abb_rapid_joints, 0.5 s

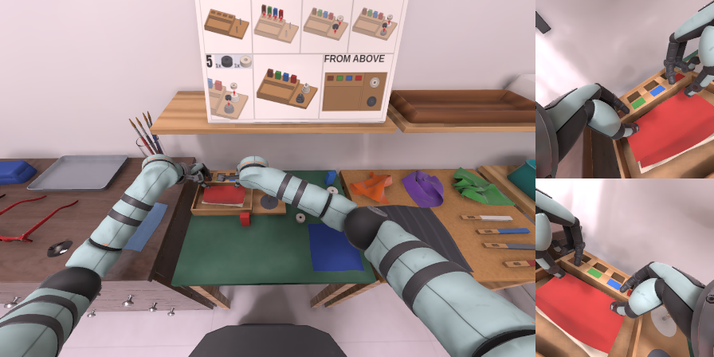R joints 70 11 -54 71 45 -72 96, 604 113 72, 3 37 -93, 100 0 3, 12, tips 13 22 104, 13 56 105, 5 37 62. L joints 39 37 -15 96 62 -81 58, 603 215 72, 3 -30 -95, -100 -1 -3, 11, tips 13 -23 104, 13 -57 105, 5 -36 62. Torso joints 191. Base. Head 0 37. Camera 180 1 568, 66 0 -75, 0 -100 0
T_ROB_R: MoveAbsJ [69.8,11.2,-53.8,71.0,44.6,-72.5,96.2], vmax, fine, tool0;
T_ROB_R: g_MoveTo 11.5;
T_ROB_R: Set_thumb [12.7,22.1,104.4];
T_ROB_R: Set_index [13.2,55.9,104.9];
T_ROB_R: Set_middle [5.2,36.7,62.2];
T_ROB_L: MoveAbsJ [38.5,36.9,-15.2,95.6,61.7,-80.6,57.5], vmax, fine, tool0;
T_ROB_L: g_MoveTo 11.4;
T_ROB_L: Set_thumb [12.6,-22.5,104.4];
T_ROB_L: Set_index [13.1,-56.5,105.1];
T_ROB_L: Set_middle [5.3,-36.5,62.3];
Set_torso [191.1];
Set_base [0.0,0.0,0.0];
Set_head [-0.1,37.2];

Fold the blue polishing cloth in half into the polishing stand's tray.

T_ROB_R: MoveAbsJ [69.3,13.2,-53.9,78.8,45.3,-78.7,101.0], vmax, fine, tool0;
T_ROB_R: g_MoveTo 11.6;
T_ROB_R: Set_thumb [12.6,22.3,104.3];
T_ROB_R: Set_index [13.1,55.8,105.0];
T_ROB_R: Set_middle [5.1,36.9,62.2];
T_ROB_L: MoveAbsJ [36.8,38.9,-14.1,102.3,63.2,-84.3,61.7], vmax, fine, tool0;
T_ROB_L: g_MoveTo 11.2;
T_ROB_L: Set_thumb [12.7,-22.3,104.2];
T_ROB_L: Set_index [12.8,-56.2,105.2];
T_ROB_L: Set_middle [5.2,-36.6,62.4];
Set_base [0.0,-0.1,0.0];
